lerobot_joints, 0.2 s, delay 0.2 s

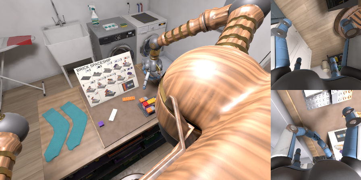R joints 91 110 -123 108 101 -53 -3, 449 -680 1007, 0 -1 -100, 98 18 0, 25, tips 0 -22 163, 116 0 177, 0 22 163, -115 0 177. L joints -28 77 87 116 -79 -98 4, 554 476 1067, 0 0 -100, 0 -100 0, 195, tips 0 110 179, 110 0 179, 0 -110 179, -110 0 179. Torso joints 423. Base. Head -50 48. Camera 87 -64 1665, 43 -50 -75, -76 -65 0
{"right_j1.pos": 91.4, "right_j2.pos": 110.0, "right_j3.pos": -123.3, "right_j4.pos": 107.7, "right_j5.pos": 101.1, "right_j6.pos": -53.2, "right_j7.pos": -3.4, "right_grip.pos": 13, "right_thumb_x.pos": 0.0, "right_thumb_y.pos": -22.2, "right_thumb_z.pos": 163.2, "right_index_x.pos": 115.8, "right_index_y.pos": 0.1, "right_index_z.pos": 176.6, "right_middle_x.pos": -0.2, "right_middle_y.pos": 22.0, "right_middle_z.pos": 163.2, "right_ring_x.pos": -115.4, "right_ring_y.pos": 0.0, "right_ring_z.pos": 177.0, "left_j1.pos": -28.1, "left_j2.pos": 76.6, "left_j3.pos": 87.1, "left_j4.pos": 115.7, "left_j5.pos": -79.0, "left_j6.pos": -98.4, "left_j7.pos": 3.6, "left_grip.pos": 100, "left_thumb_x.pos": 0.0, "left_thumb_y.pos": 109.7, "left_thumb_z.pos": 178.8, "left_index_x.pos": 109.8, "left_index_y.pos": 0.0, "left_index_z.pos": 178.8, "left_middle_x.pos": 0.0, "left_middle_y.pos": -109.8, "left_middle_z.pos": 178.8, "left_ring_x.pos": -109.8, "left_ring_y.pos": 0.0, "left_ring_z.pos": 178.8, "t1.pos": 422.6, "forward.pos": 0.0, "left.pos": 0.0, "turn_left.pos": 0.0, "pan.pos": -49.6, "tilt.pos": 48.4}

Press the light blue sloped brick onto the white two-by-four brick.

{"right_j1.pos": 98.3, "right_j2.pos": 112.5, "right_j3.pos": -124.9, "right_j4.pos": 122.4, "right_j5.pos": 92.8, "right_j6.pos": -49.2, "right_j7.pos": 26.2, "right_grip.pos": 5, "right_thumb_x.pos": 0.0, "right_thumb_y.pos": -14.7, "right_thumb_z.pos": 157.9, "right_index_x.pos": 116.3, "right_index_y.pos": 0.1, "right_index_z.pos": 176.4, "right_middle_x.pos": -0.1, "right_middle_y.pos": 9.7, "right_middle_z.pos": 155.0, "right_ring_x.pos": -115.0, "right_ring_y.pos": 0.0, "right_ring_z.pos": 177.1, "left_j1.pos": -28.1, "left_j2.pos": 76.6, "left_j3.pos": 87.1, "left_j4.pos": 115.6, "left_j5.pos": -79.0, "left_j6.pos": -98.4, "left_j7.pos": 3.7, "left_grip.pos": 100, "left_thumb_x.pos": 0.0, "left_thumb_y.pos": 109.7, "left_thumb_z.pos": 178.8, "left_index_x.pos": 109.8, "left_index_y.pos": 0.0, "left_index_z.pos": 178.8, "left_middle_x.pos": 0.0, "left_middle_y.pos": -109.8, "left_middle_z.pos": 178.8, "left_ring_x.pos": -109.8, "left_ring_y.pos": 0.0, "left_ring_z.pos": 178.8, "t1.pos": 422.0, "forward.pos": 0.1, "left.pos": 0.0, "turn_left.pos": 0.0, "pan.pos": -49.6, "tilt.pos": 48.4}
